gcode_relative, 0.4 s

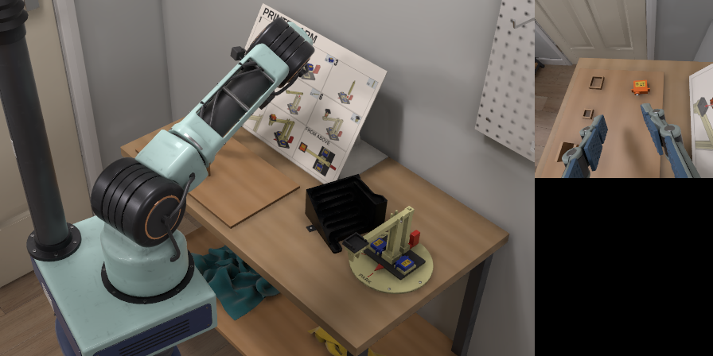R 432 521 103, -33 52 -79, 85 53 -1, 52. Base. Camera -258 -858 1211, 39 66 -64, 86 -51 0

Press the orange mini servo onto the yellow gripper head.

G91 G1 X-1.3 Y53.6 Z-14.8 A-0.5 B-0.4 C-13.0 S52.0
